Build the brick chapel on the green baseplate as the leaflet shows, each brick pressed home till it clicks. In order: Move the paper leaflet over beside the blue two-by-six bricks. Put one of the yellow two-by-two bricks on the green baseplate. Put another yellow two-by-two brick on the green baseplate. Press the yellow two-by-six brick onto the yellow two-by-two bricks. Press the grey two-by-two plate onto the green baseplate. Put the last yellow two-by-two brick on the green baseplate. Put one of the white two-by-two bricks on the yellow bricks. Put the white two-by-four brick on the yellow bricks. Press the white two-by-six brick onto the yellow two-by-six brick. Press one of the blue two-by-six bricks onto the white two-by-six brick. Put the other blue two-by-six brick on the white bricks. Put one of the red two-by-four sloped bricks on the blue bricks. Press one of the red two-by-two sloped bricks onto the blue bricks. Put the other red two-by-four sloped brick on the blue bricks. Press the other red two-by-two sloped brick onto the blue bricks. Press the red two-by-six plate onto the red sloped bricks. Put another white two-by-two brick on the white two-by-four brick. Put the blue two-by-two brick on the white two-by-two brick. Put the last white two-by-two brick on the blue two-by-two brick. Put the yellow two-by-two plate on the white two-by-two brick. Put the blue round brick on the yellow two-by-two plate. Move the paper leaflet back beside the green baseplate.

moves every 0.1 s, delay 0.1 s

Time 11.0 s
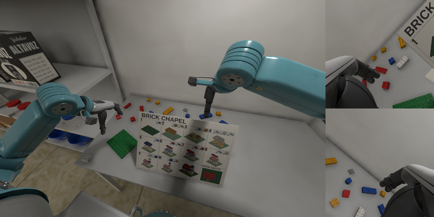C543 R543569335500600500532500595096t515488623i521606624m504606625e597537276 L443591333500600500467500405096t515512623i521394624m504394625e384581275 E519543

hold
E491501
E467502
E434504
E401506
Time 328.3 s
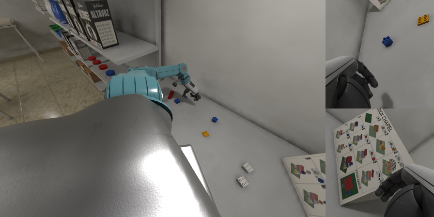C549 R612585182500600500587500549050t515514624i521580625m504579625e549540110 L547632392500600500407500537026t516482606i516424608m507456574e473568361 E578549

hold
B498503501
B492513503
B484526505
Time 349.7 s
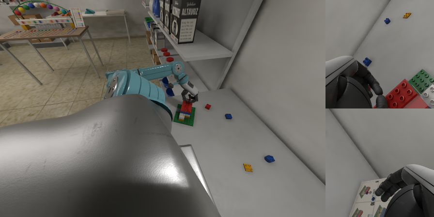C549 R612585182500600500587500549050t515514624i521580625m504579625e549540110 L539617371500600500405500531000t518462606i519444608m507456574e452567354 E578549

L516500452500514500500e509492508
L517503449500515500500e514490511
L518504449499514499500
L518504449499514499500
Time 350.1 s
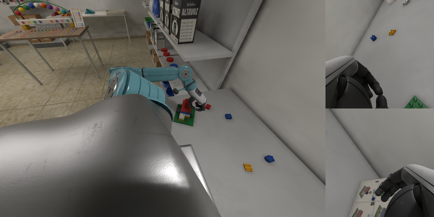C549 R612585182500600500587500549050t515514624i521580625m504579625e549540110 L546616352499600501412499548000t518462606i519444608m507456574e456564357 E578549

L518504449499514500500
L515503455500513500500
L512503463500511499500e528492509
L512503465499510499500e521523497
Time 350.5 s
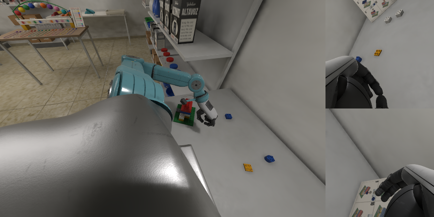C549 R612585182500600500587500549050t515514624i521580625m504579625e549540110 L553618331499600501424499565000t518462606i519444608m507456574e468556364 E578549

L515504459499511499500e524546488
L517504452499514500500
L518504448500515500500
L518503448500515500500
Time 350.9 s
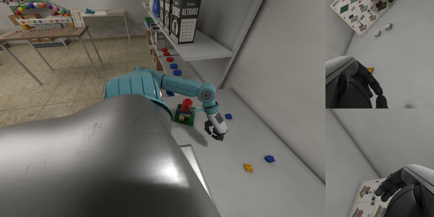C549 R612585182500600500587500549050t515514624i521580625m504579625e549540109 L559619314500600500436500577000t518462606i519444608m507456574e479571360 E578549

L518504448500514499500
L518504449500514499500
L518504449500515500500
L517504449500515500500
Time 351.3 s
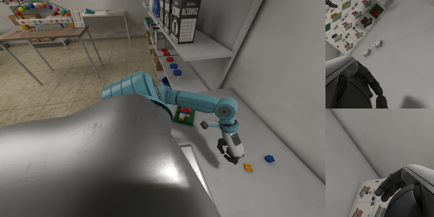C549 R612585182500600500587500549050t515514624i521580625m504579625e549539110 L566621292500600500454500589000t518462606i519444608m507456574e498586349 E578549

L517504449499514500500
L517504449499514500500
L517504448500514499500
L517504448500514499500
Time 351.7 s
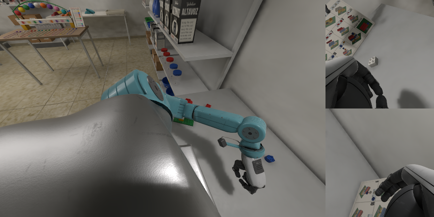C549 R612585182500600500587500549050t515514624i521580625m504579625e549539110 L574623270500600500474500597000t518462606i519444608m507456574e516592335 E578549

L518504449500514500500
L518504449500515500500
L517504449500515499500
L516504450499514499500
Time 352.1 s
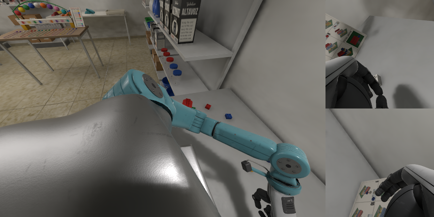C549 R612585182500600500587500549050t515514624i521580625m504579625e549540110 L581625248499600501495499600000t518462606i519444608m507456574e532592317 E578549

L515503455499512500500
L513503462500510500500
L509503473500508499500e515485474
L505503483500505499500e510488486
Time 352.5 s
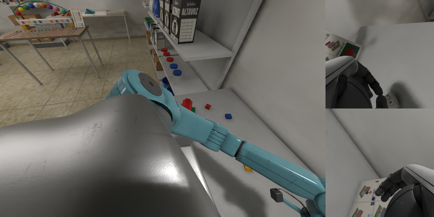C549 R612585182500600500587500549050t515514624i521580625m504579625e549539110 L588626229499600500514500599000t518462606i519444608m507456574e543586299 E578549

L503501492
hold
hold
hold
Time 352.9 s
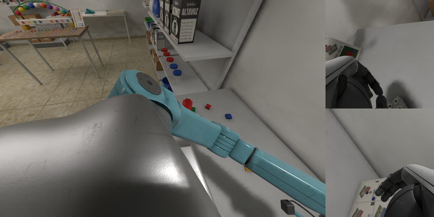C549 R612585182500600500587500549050t515514624i521580625m504579625e549540110 L590627224500600500518500598000t518462606i519444608m507456574e546583295 E578549

hold
Lt500504505i499496505m499500504
Lt500515514i498481516m499499519
Lt500531518i500464518m498472544
Lt501540512i502460510m498448545
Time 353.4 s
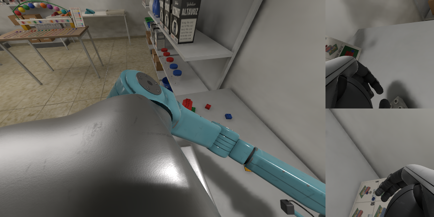C549 R612585182500600500587500549050t515514624i521580625m504579625e549540110 L589627224500600500518500598011t518471616i517432620m506457587e546583295 E578549

Lt499533504i506471500m500446529
Lt498520499i506486497m502463508
Lt497510498m502481500
hold
